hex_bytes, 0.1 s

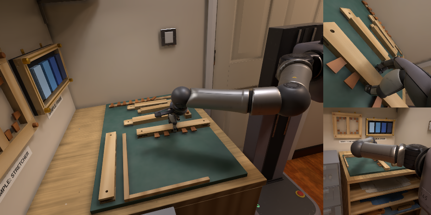R 16 419 619, 0 100 0, -17 0 98, 34, tips 13 15 105, 20 62 106, 5 62 105, -8 34 51. Base. Camera 449, -4 46 88, 100 8 0

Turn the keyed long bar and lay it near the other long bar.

7FE7FF793800800800C33800800800800800800800800800800800800800800800
